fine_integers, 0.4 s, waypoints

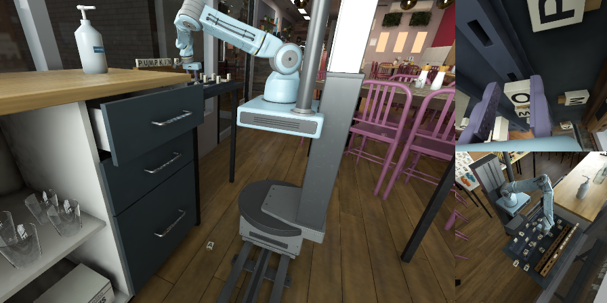R 623 -129 840, 0 -20 -98, 100 -1 0, 37. Base. Camera -127 988 982, 37 -83 -42, -91 -42 3
62303,-12933,83981,21242,21027,-2182,3683,0,0,0

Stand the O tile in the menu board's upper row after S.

62140,-12920,83755,21249,21023,-2183,2383,0,-5,-1
